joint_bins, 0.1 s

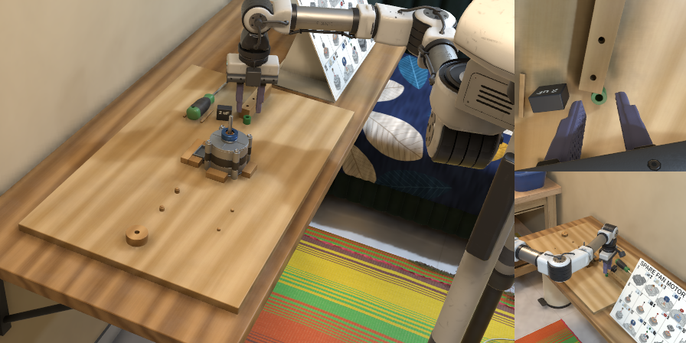R joints 60 91 -90 101 -89 90 -91, 744 -90 63, -1 0 -100, -75 -66 1, 32. Torso joints 619. Base. Camera -33 1008 898, 44 -66 -60, -79 -61 9

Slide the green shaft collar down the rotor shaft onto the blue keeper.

128 127 126 128 126 126 128 75 128 128 128 128
